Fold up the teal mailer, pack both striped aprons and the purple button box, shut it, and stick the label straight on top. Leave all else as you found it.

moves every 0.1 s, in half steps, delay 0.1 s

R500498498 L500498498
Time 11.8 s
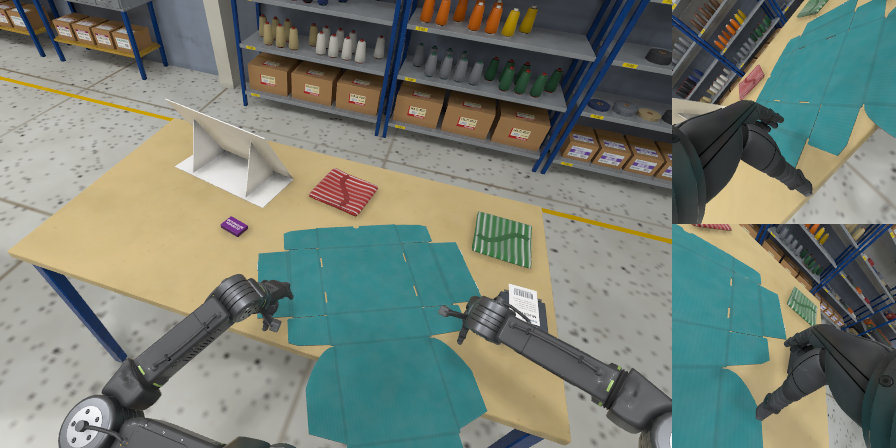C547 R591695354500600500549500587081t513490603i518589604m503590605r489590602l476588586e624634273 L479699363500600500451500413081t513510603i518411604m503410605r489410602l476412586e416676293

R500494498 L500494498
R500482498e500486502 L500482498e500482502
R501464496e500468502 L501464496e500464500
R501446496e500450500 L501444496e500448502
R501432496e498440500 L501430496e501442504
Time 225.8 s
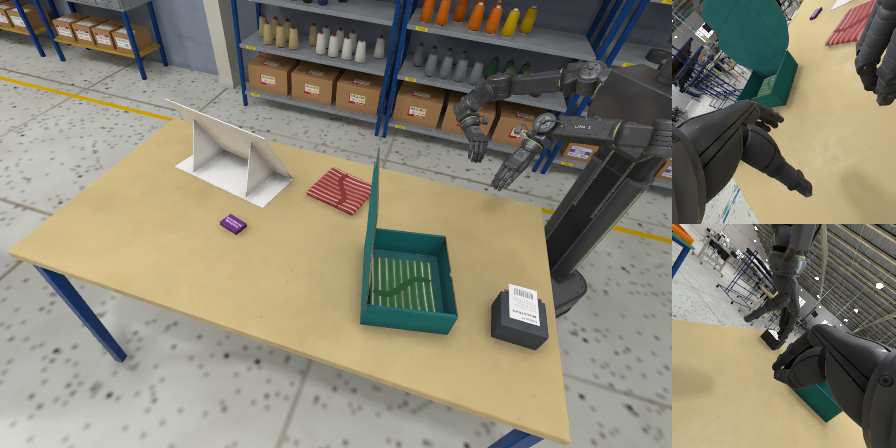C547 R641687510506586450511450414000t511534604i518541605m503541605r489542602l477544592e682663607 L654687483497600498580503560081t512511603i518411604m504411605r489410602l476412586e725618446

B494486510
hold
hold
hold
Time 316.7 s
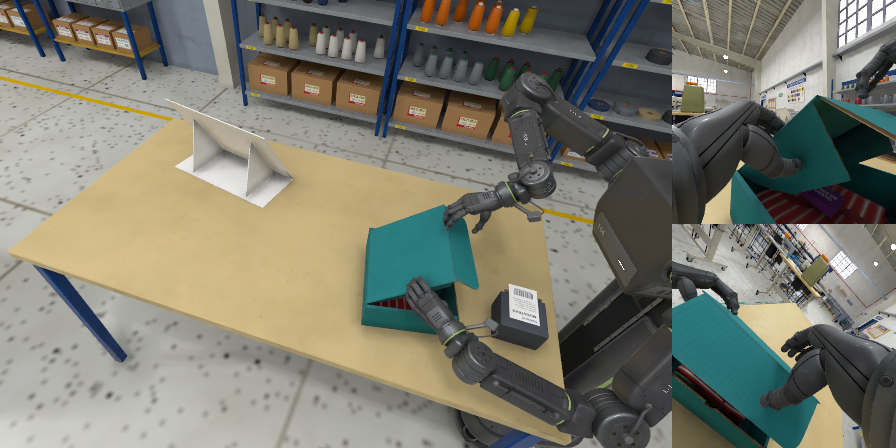C547 R593667406479598500402479500064t513501605i518577605m504578605r490578602l477578591e640613479 L568687374500542591575561472036t512486604i517438605m504436605r490434602l476436592e653695302

hold
hold
R501500504
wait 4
R493516505e498498498
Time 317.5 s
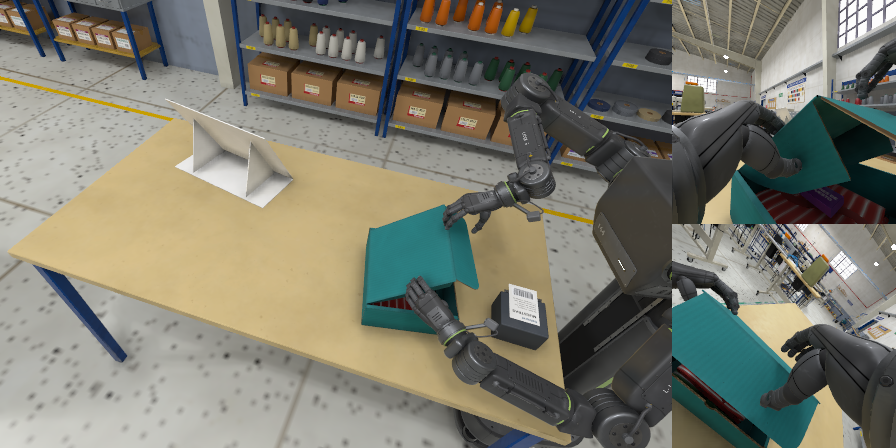C547 R593667406479598500402479500064t513501605i518577605m504578605r490578602l477578591e640613479 L568687374500542591575561472036t512486604i517438605m504436605r490434602l476436592e653695302

R486536507500498502500e497496493 L504498501
R480552508e493496486 L505494489
R478560507e490498481 L504488474
R478562505499500504500e485510482 L506482456498502502500
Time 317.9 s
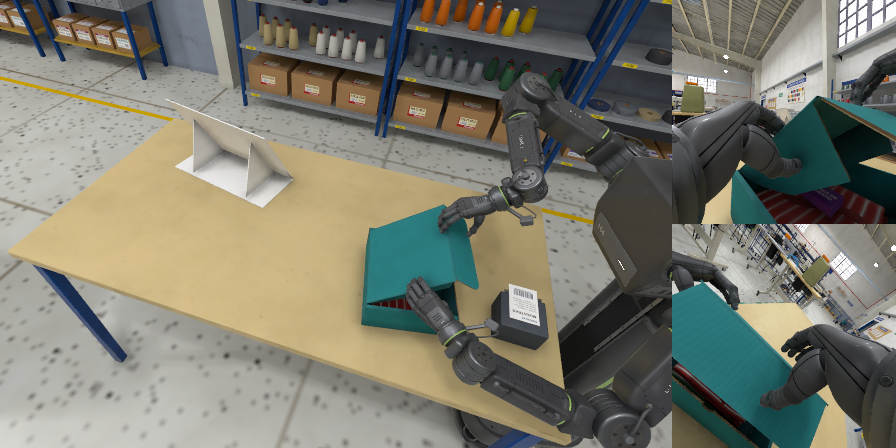C547 R590673407479598500402479500064t513501605i518577605m504578605r490578602l477578591e639612478 L568686372500542591575561472037t512486604i517438605m504436606r490434602l476436592e653695301

R480562506499500506500 L507480440493502503500
R483560504500500508500 L505482429489506504500t501506500i500491500m500492500r500494500l501491500
R480556506500500508500m499500500 L504488427480508506500t501504500i500494500m500494500r500497500l501495500e496464452
R482548506500500510500t500504500 L503492429474510508500t500507500i500492500m500493500r500495500l501495500
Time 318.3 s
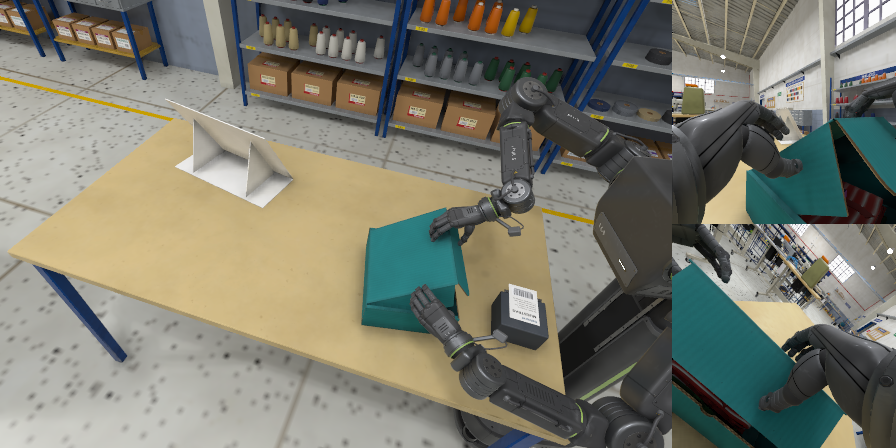C547 R586682407476597500403476500069t513497604i518579605m504578605r490578602l477578591e637616476 L569684362501546589573560468045t513489604i517432605m504432605r490430602l477430592e654692295

R487532505t500505501r500498500l499499500 L503494449478508507500t500504500l500497500
Rt500510501i500496500m500498500r500495500l499497501 L503496470l500496500
Rt499511501 Lt500501500
R500504502i500496500m501498500
